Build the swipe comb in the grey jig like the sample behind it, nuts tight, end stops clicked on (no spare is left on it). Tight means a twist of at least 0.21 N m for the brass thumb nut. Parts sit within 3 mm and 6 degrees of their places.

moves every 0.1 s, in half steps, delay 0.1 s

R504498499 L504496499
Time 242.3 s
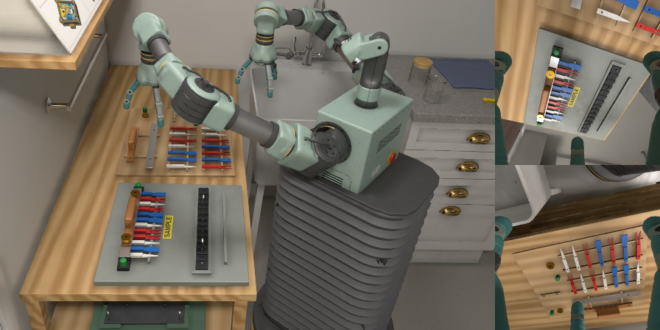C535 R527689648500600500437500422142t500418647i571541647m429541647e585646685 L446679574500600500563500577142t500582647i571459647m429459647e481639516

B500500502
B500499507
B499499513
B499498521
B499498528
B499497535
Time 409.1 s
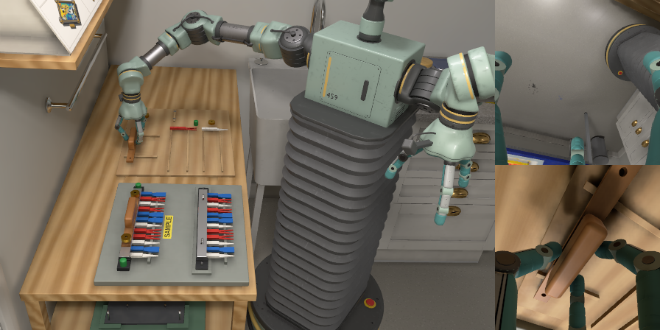C535 R418741632500600500600500508039t500473647i524514646m476514646e471648664 L598638438500600500420500560142t500582647i571459647m429459647e655599476

Rt500505500i496498500m504498500
Rt500505500i496498500m504498500
Rt500500499i496497500m499500500
Rt500499499i496497500m499500500
Ri496496500
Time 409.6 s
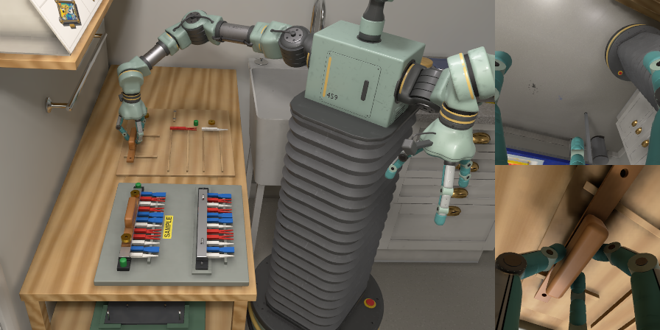C535 R418741632500600500600500508032t500476647i520512647m479513647e471648665 L598638438500600500420500560142t500582647i571459647m429459647e655599476

Rt500501499i499499499m501499499
Rt500507498i494496497m508495497
Rt500512496i489493494m513492494
Rt500515494i486490492m515491492
Ri489490493m510491494
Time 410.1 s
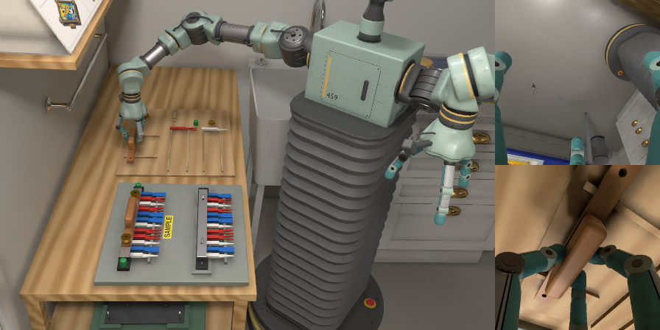C535 R418741632500600500600500508023t500477646i513511645m486511644e471648664 L598638438500600500420500560142t500582647i571459647m429459647e655599476

Ri490491494m508492495
Rm507492496
hold
hold
R507478495i495491496
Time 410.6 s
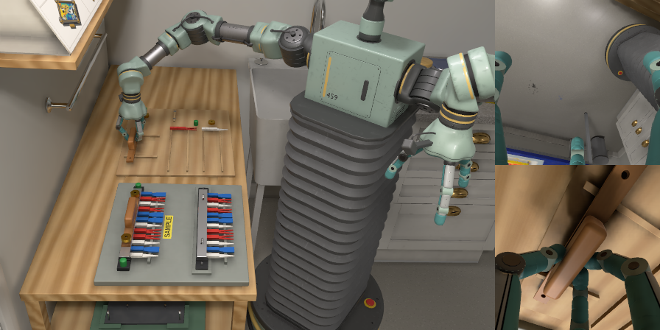C535 R418741632500600500600500508017t500477646i508510643m490510643e471648664 L598638438500600500420500560142t500582647i571459647m429459647e655599476

R516460485
R534450460
R554452434
R574460409
R586468395i496490496m505491496
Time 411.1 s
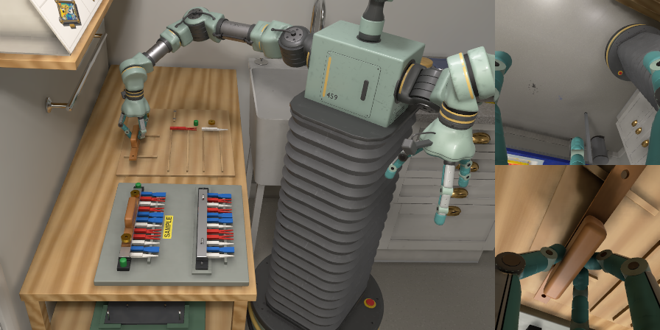C535 R423735626500600500600500508017t500477646i508510643m490510643e472646667 L598638438500600500420500560142t500582647i571459647m429459647e655599476

R593474386
R596478383
R596480383500502498500
R598482383e474518450
R596484383e469516436
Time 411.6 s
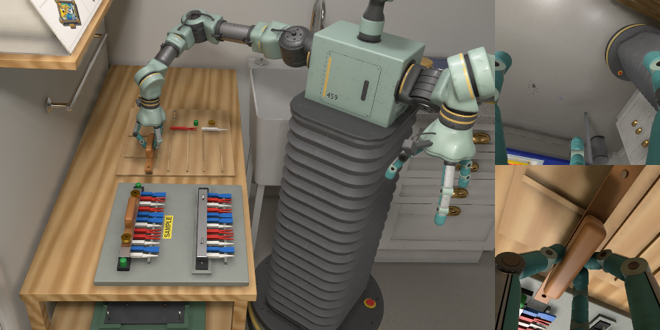C535 R440731604500600501600500507017t500477646i508510643m490510643e471647664 L598639438500600500420500560142t500582647i571459647m429459647e655599476

R598486383
R596486383i497489496m504490496
R598488383
R596488383
R596488381i494492495m505493496
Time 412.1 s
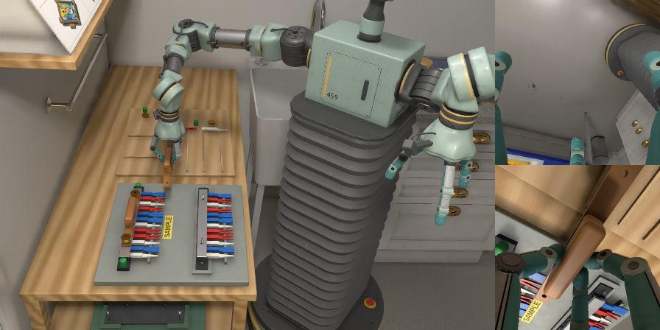C535 R458729582500600501600499507017t500477646i509510643m491510643e465650651 L598639438500600500420500560142t500582647i571459647m429459647e655599476

R596488383498502500500
R598490383
R598490383
R596490383
R593490388e502520360
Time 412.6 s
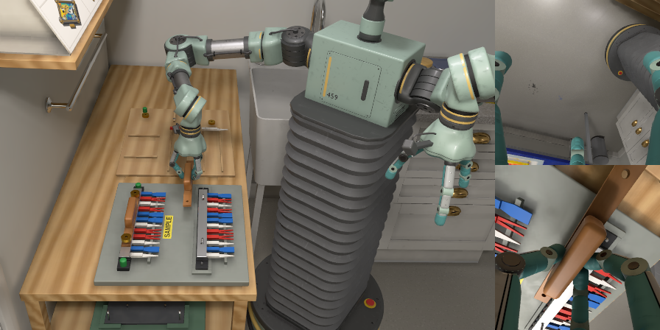C535 R476727559500600500600500506017t500477646i508510643m491510642e461656630 L598639438500600500420500560142t500582647i571459647m429459647e655599476

R585492397500500500500
R571494415
R554496436
R534494462
hold
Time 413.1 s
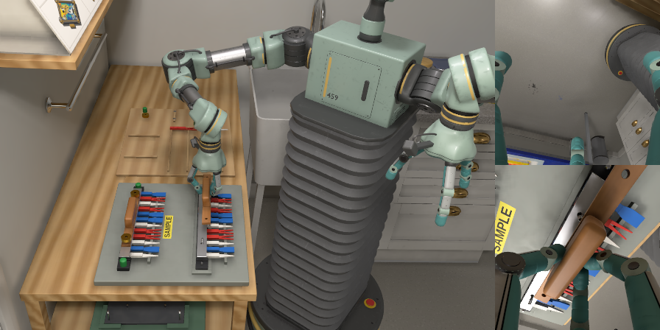C535 R490727541500600501600500506017t500477646i508510643m491510642e462660607 L598639438500600500420500560142t500582647i571459647m429459647e655599476

hold
hold
R500498502
hold
hold
hold
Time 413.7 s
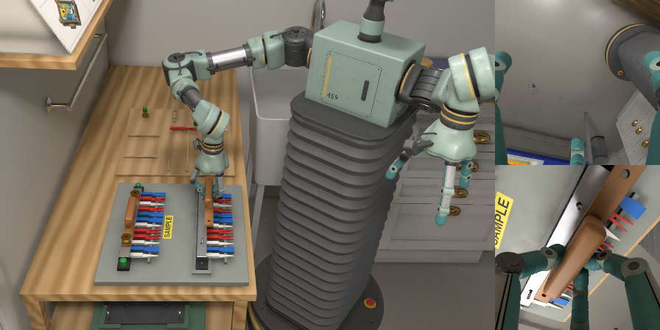C535 R491726540500600500600500506017t500477646i508510643m491510642e462660604 L598639438500600500420500560142t500582647i571459647m429459647e655599476

hold
R499498504
hold
Ri495491496m505492496
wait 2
R498500486501500504500
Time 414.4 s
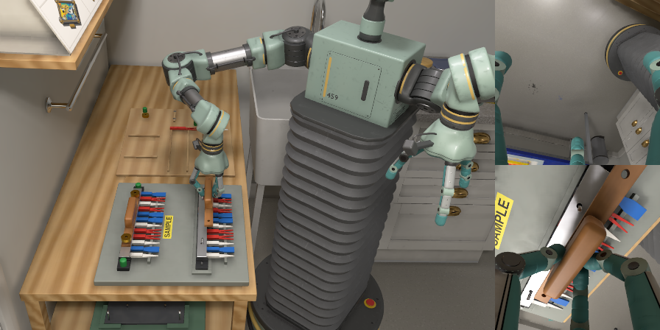C535 R491727540500600500600500506017t500477646i508510643m491510642e462660604 L598639438500600500420500560142t500582647i571459647m429459647e655599476

R495502468499500508500
R492504449498500512500
R488504437496498515500
R488504441496498515500
R490502451498498512500
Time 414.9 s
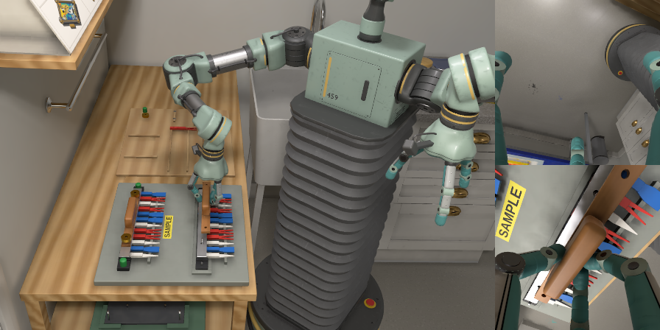C535 R489728533495600500600505506017t500477646i508510643m491510642e464660598 L598639438500600500420500560142t500582647i571459647m429459647e655599476

R495500468
R497498484
hold
hold
hold
hold
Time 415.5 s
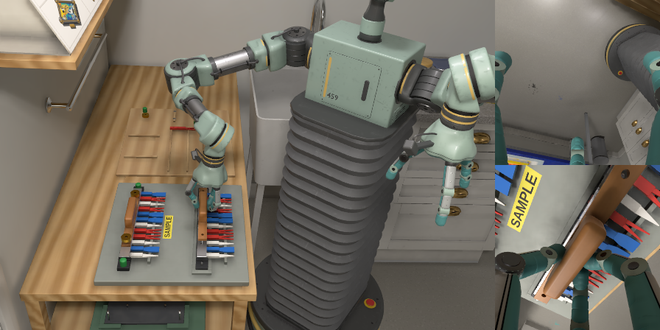C535 R488728527490600499599510507017t500477646i508510643m491510642e465660592 L598639438500600500420500560142t500582647i571459647m429459647e655599476

hold
R500498502498500500500i496490496
R500500502
hold
R500502502
R500502502
R500504502
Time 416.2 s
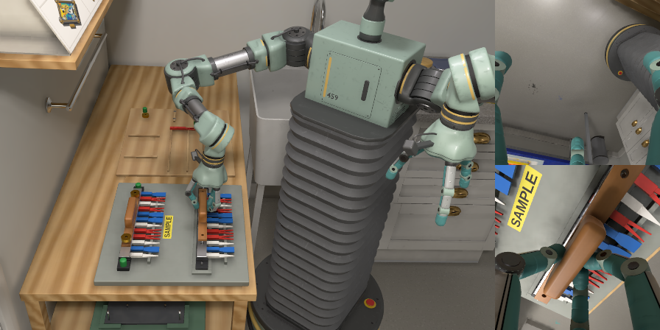C535 R488729527490599498599510507017t500477646i508510643m491510642e465660592 L598639438500600500420500560142t500582647i571459647m429459647e655599476

R500506502
R500506502
R500506502
hold
hold
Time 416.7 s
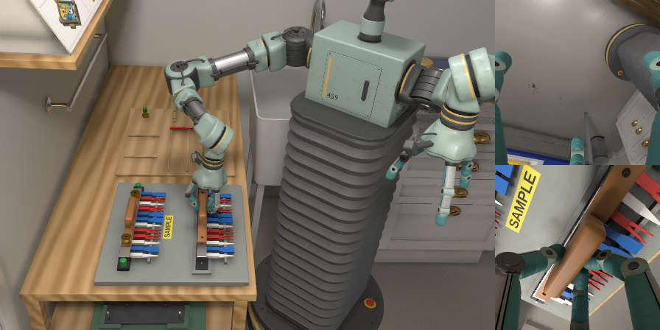C535 R488730527490599498599510507017t500477646i508510643m491510642e466661592 L598639438500600500420500560142t500582647i571459647m429459647e655599476

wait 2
R501494504
R501490504
R501486504
R500486502
R500488502
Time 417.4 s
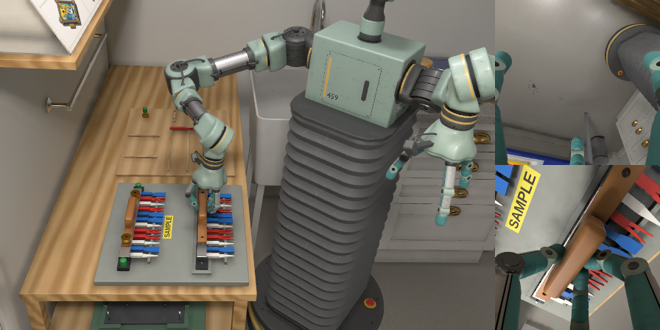C535 R488730527490599498599510507017t500477646i508510643m491510642e465661592 L598639438500600500420500560142t500582647i571459647m429459647e655599476

hold
hold
hold
hold
R503494504498500498500i496489496m504491497
R503492504497502496500
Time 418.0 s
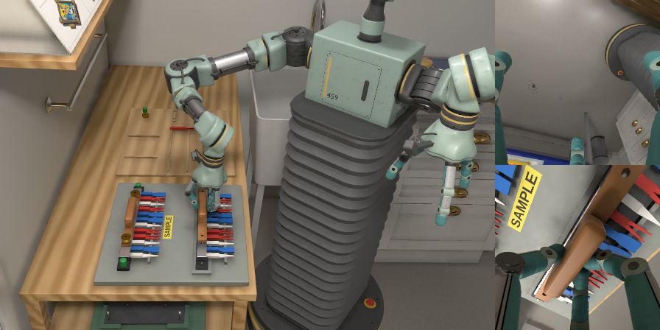C535 R488729527490599498599510507016t500477646i508510643m491510642e465660592 L598639438500600500420500560142t500582647i571459647m429459647e655599476

R503494504
R500498502i494492495m505493496
R500500502
R500502502
R500504502
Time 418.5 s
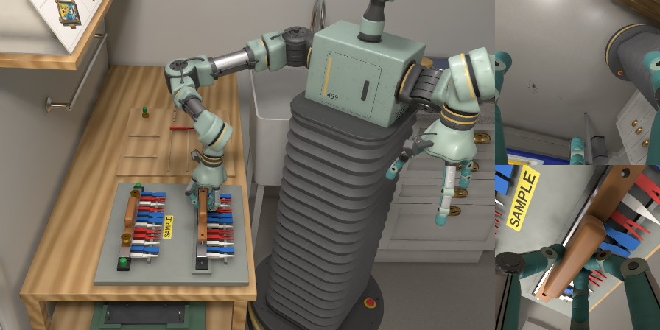C535 R488729527492600497599508506016t500477646i508510643m492510643e465661593 L598639438500600500420500560142t500582647i571459647m429459647e655599476

R500506502
R500506502
R500506502
hold
hold
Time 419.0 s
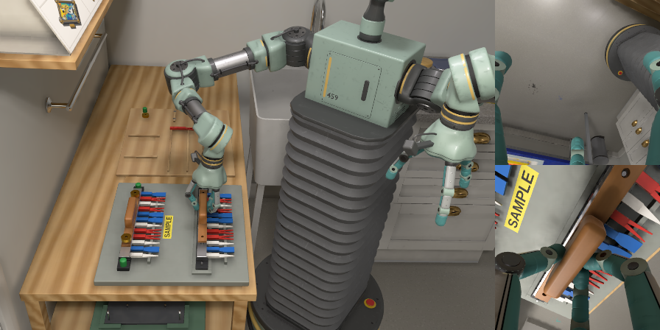C535 R488730527492600497599508506016t500477646i508510643m492510643e465662593 L598639438500600500420500560142t500582647i571459647m429459647e655599476

hold
hold
R501502504
R501506504
R501512504
R500514502
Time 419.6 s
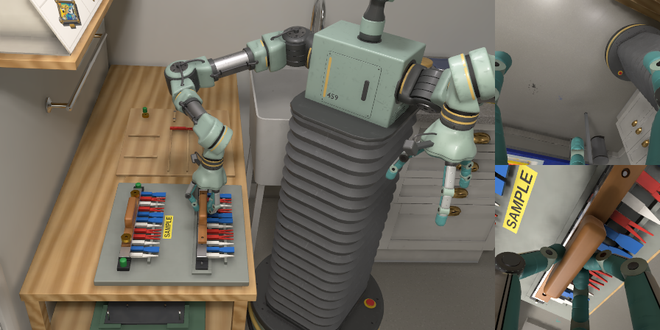C535 R488731527492600497599508506016t500477646i508510643m492510643e465662593 L598639438500600500420500560142t500582647i571459647m429459647e655599476

R500514502
R500512502
hold
R502504502
Ri495491496m504492496
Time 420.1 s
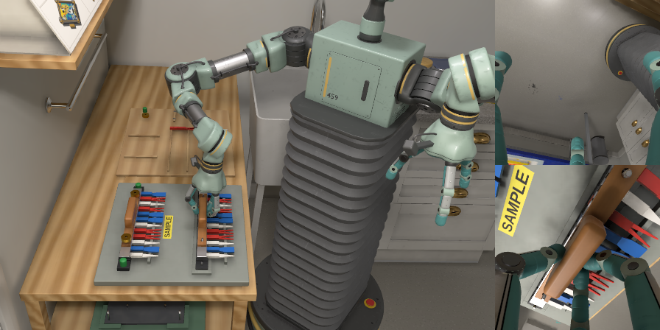C535 R488734527492600497599508506016t500477646i508510643m492510643e466664593 L598639438500600500420500560142t500582647i571459647m429459647e655599476

hold
hold
hold
Rt500507497i498495498m502496498
Rt500501500i499500500m501500500
Rt500499500i501501500m499501500
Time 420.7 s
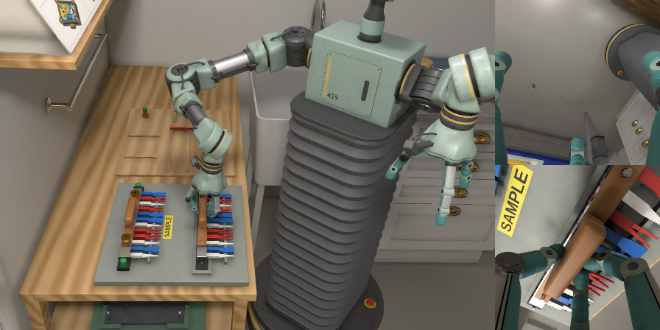C535 R488734527492600497599508506016t500477647i508510643m492510642e466664593 L598639438500600500420500560142t500582647i571459647m429459647e655599476

Rt500498500i503501500m497501500
Rt500497499i504501500m496501500
Rt500493500i512505502m490504502
Rt500494500i513504503m488504503
Rt500498500i512503503m489503503
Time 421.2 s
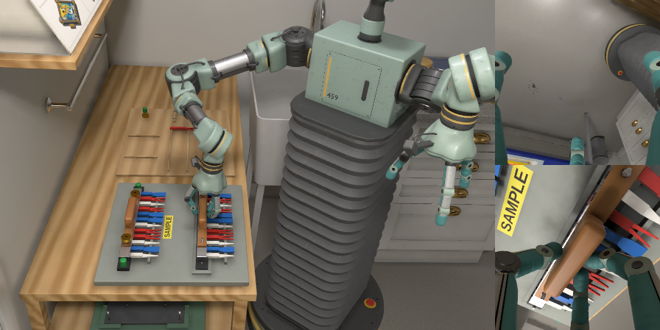C535 R488734527492600497599508506027t500472647i513512644m487512643e466664593 L598639438500600500420500560142t500582647i571459647m429459647e655599476

Ri508501502m492501502
Rm495501501
R500494502
R500488502
R500478502i501500500
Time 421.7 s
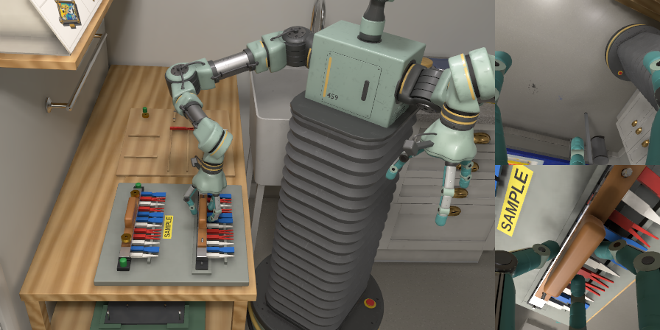C535 R488734527492600497599508506044t500469647i525515647m475515646e466664593 L598639438500600500420500560142t500582647i571459647m429459647e655599476

R500466502
R501458504
R501454504
R501462504m499500500
R500474502
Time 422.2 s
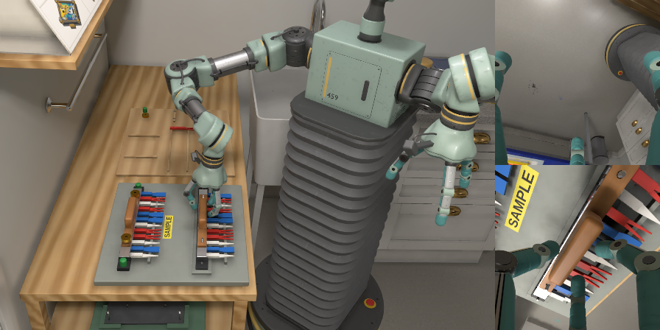C535 R488729527492600497599508506044t500469647i526515647m474515646e465661593 L598639438500600500420500560142t500582647i571459647m429459647e655599476

hold
hold
hold
hold
Rt500498501i503501501m498501501
Rt500485504i513507504m487507504
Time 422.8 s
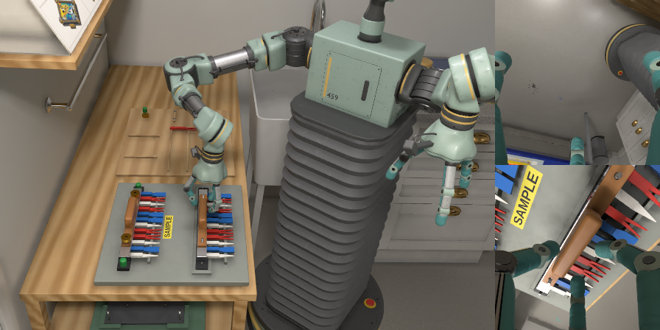C535 R488726527492600497599508506045t500469647i526515647m474515646e465659593 L598639438500600500420500560142t500582647i571459647m429459647e655599476

Rt500468504i529517504m471516504
Rt500460500i537522499m462522500
Rt500466496i531518495m469518496
Rt500479495i518510495
Rt500490497
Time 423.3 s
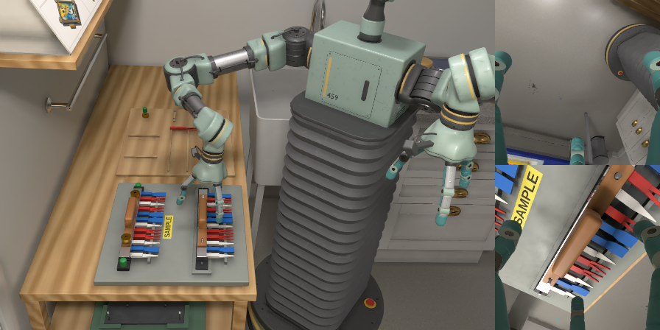C535 R488726527492600497599508506137t500423648i566538648m433538648e465659593 L598639438500600500420500560142t500582647i571459647m429459647e655599476

hold
Rt500499500
Rt500501500
R496498515t500513500i492496500m507496500
R492500536t500513500i489494500m510494500
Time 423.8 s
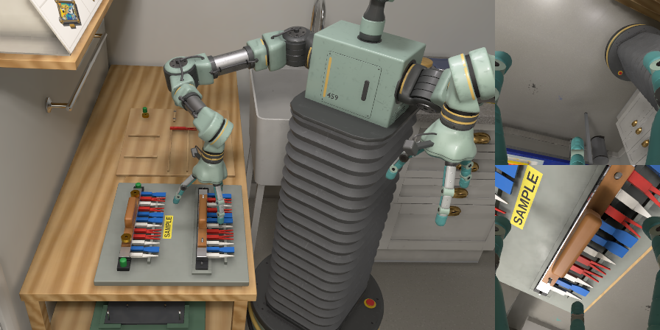C535 R488726527492600497599508506142t500418646i570540646m430540647e465659593 L598639438500600500420500560142t500582647i571459647m429459647e655599476

R483504568t500511500i490494500m510494500
R476508601500500498500t500507500i490494500m509495500
R468512627t500506500i490494500m509495500
R463512644t500505500i490494500m509495500
R462514650502500498500t500505500i490494500m509495500
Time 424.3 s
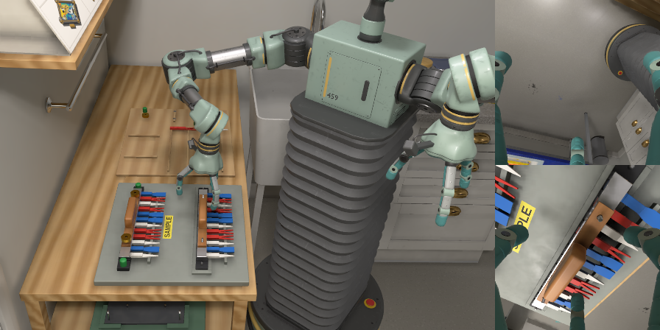C535 R484727542492600497600508506109t500436647i552530647m446531647e462659606 L598639438500600500420500560142t500582647i571459647m429459647e655599476

R462514652502500498500t500507500i490494500m510495500
R462514652t500508500i490494500m510494500
R462512654502498498500t500509500i490494495m510494499
R462512654t500509500i490494491m510494494
R462512654501498496500t500508500i489494487m510494489
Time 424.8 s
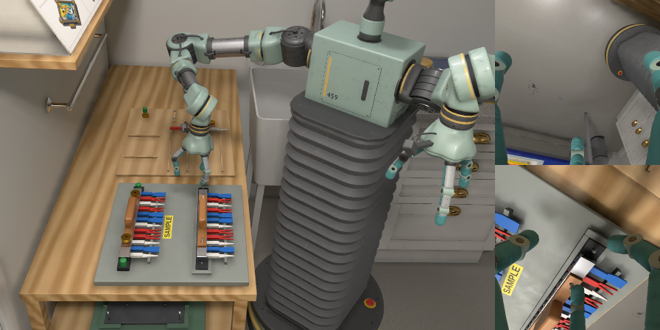C535 R476730570494600498600507506077t500447647i536521644m461523646e462657635 L598639438500600500420500560142t500582647i571459647m429459647e655599476

R462512654t500510497i490494491m511494488
R462512654t500512492i490495495m510494492
R462512654502500498500t500512489i491495498m509494496
R462514654t500512489i489494499m508495498
R462514652502500498500t500510493i495497499m511494499
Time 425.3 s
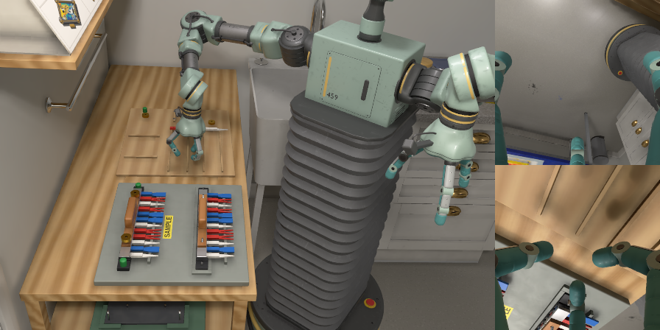C535 R469733599496600498600504507041t500465637i521512633m477513633e471648663 L598638438500600500420500560142t500582647i571459647m429459647e655599476

R460514652t500507497i496497500m505498500e563444589
R462512652t500505499i497498500m504498500e566448580
R462512654502500498500t500504500m503498500e565452573
R462512654t500504500i498499500
R462512654t500506500
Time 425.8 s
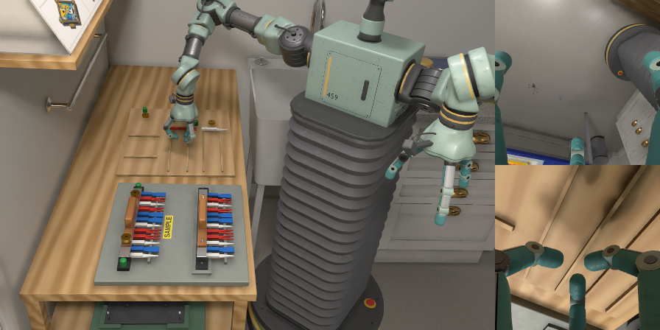C535 R462736628497600499600503507022t500476632i514508633m485508633e483637681 L598639438500600500420500560142t500582647i571459647m429459647e655599476

R462512654502500498500t500506500
R462512652t500505500
R462512652t500500499i499499499m501499499e535482527
R462512654t500502498i495497497m505497497e528492522
R464512650502498498500t500501500i498499499m502499499e524508520
